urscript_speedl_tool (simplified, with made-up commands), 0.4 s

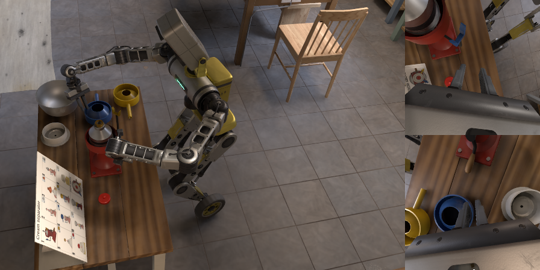R -473 1501 1427, 31 90 -30, -70 0 -71, 14. L -211 1412 1046, 10 91 41, 97 0 -23, 32. Base. Camera 1643, 7 76 65, 100 -9 0

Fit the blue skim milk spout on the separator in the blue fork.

right: speedl(in_tool([-0.040, -0.033, 0.049, 0.11, -0.05, -0.22]), a=5)
right: rq_move(222)
left: speedl(in_tool([-0.092, -0.029, 0.044, 0.30, 0.20, -0.60]), a=5)
left: rq_move(181)
set_base([0.000, 0.000, 0.000])
